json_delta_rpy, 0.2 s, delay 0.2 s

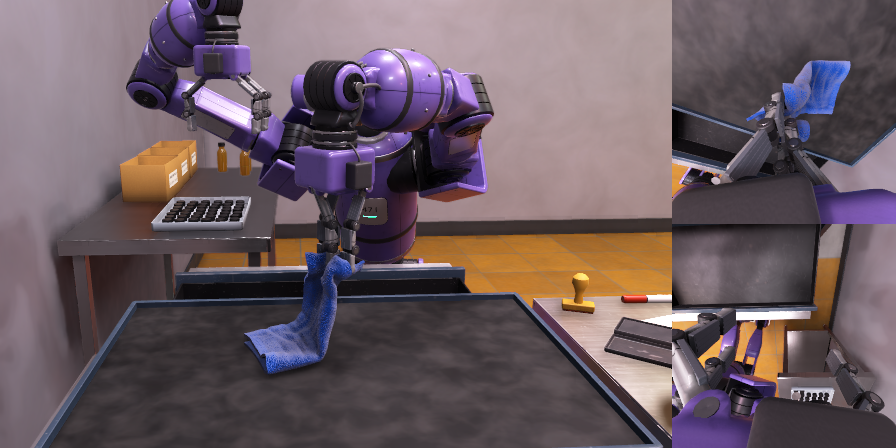R 421 -248 384, 0 0 -100, 0 -100 0, 128. L 733 27 239, 0 -1 -100, 78 -63 0, 0. Camera 1583 181 521, -95 -17 -26, -18 98 0

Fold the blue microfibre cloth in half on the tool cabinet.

{"left": {"position": {"x": 0.5, "y": 4.6, "z": 0.2}, "rotation": {"roll": -0.3, "pitch": 0.0, "yaw": -1.9}}}
